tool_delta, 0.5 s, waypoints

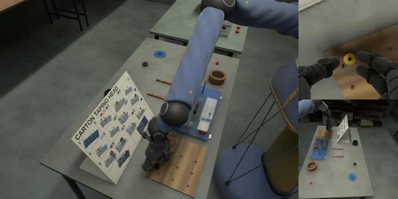R 36 850 424, 0 100 0, 75 0 66, 31, tips 0 -28 177, 15 26 178, -15 27 179. Base. Camera 903, 0 73 69, 100 0 0

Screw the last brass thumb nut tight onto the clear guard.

R500500521500500500499t500500500i500499500m500500500 B500500500
